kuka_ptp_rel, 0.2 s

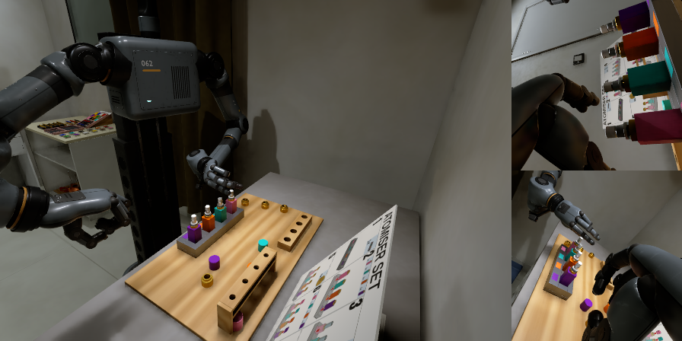R joints 8 60 3 91 117 -92 -79, 470 -355 180, 1 34 -94, 4 94 34, 9, tips 18 28 107, 25 64 109, 6 44 75, -13 40 67. L joints 5 33 -70 103 -89 -58 48, 434 5 130, 92 32 -23, -39 83 -39, 96, tips 17 13 122, 29 -103 124, 6 -107 124, -13 -40 66. Torso joints 705. Camera 925 -482 493, -58 70 -40, 76 65 4

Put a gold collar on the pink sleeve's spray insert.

R: PTP_REL {A1 -0.05, A2 0.00, A3 0.02, A4 0.05, A5 0.00, A6 0.02, A7 -0.01}
L: PTP_REL {A1 -3.34, A2 -1.17, A3 2.37, A4 4.37, A5 8.38, A6 0.01, A7 -2.42}
L: GRIP(84.9)
L: SET_thumb({thumb_x 0.0, thumb_y -8.3, thumb_z 0.6})
L: SET_index({index_x -1.4, index_y 9.5, index_z 0.8})
L: SET_middle({middle_x 0.0, middle_y 9.9, middle_z 0.0})
